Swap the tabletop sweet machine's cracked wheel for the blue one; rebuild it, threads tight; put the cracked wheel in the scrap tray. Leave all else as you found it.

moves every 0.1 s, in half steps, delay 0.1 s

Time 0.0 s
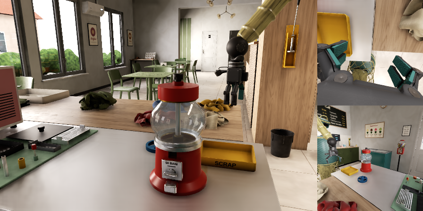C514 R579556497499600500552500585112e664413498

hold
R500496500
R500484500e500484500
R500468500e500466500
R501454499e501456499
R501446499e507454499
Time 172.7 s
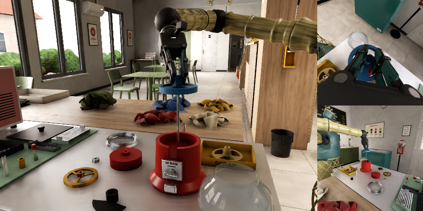C514 R512517420510571430401500486019e573467560

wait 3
R501498501
R503496503
R501498504
R501498499500500500500
R501498501
hold
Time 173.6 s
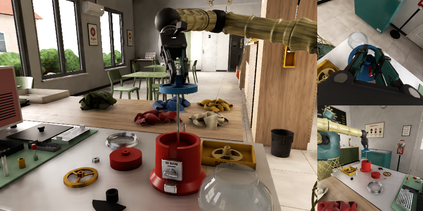C514 R512517420510570430401500486019e573467561

R501500501
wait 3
R501498501503500500500
R503496500
R503498500
R503502500
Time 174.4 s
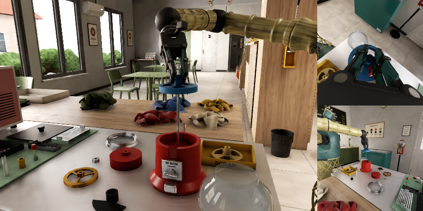C514 R512517420509571430401499486019e573466561

R503506500
R501508501
R501498499500500500500
hold
hold
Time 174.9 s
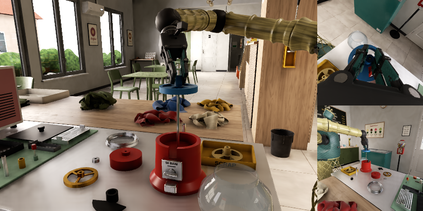C514 R513517420509570430401499486019e573467561

R500500500
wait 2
R503500500501500499500
hold
R503502500
R503504500
R503506500
hold
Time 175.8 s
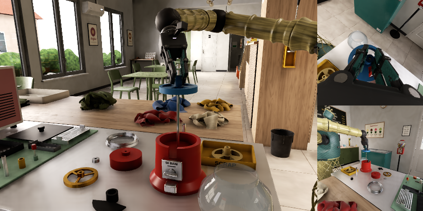C514 R512517420509571430401499486019e573466561

hold
R501506499
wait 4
R501504499
hold
R500506500
hold
R501506501
R504506502
hold
R504506499
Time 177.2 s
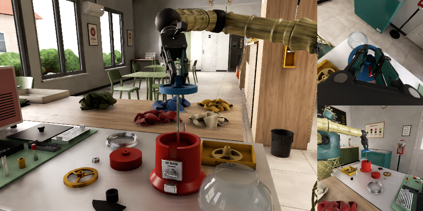C514 R512517420509570429401499486019e573467561

hold
hold
R504506496
hold
R502506496
R500504497
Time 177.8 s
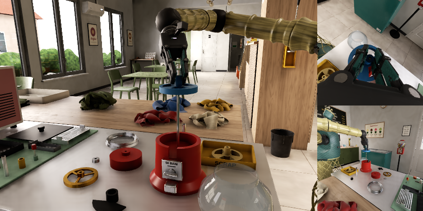C514 R513517420509571430401499486019e573466560

R500506497
R499506499
R497506500
hold
R497504503
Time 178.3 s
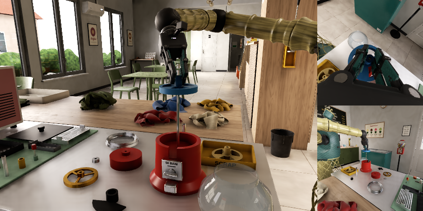C514 R512517420510571430401500486019e573466560

R498506504
hold
R501506504
hold
R503506506
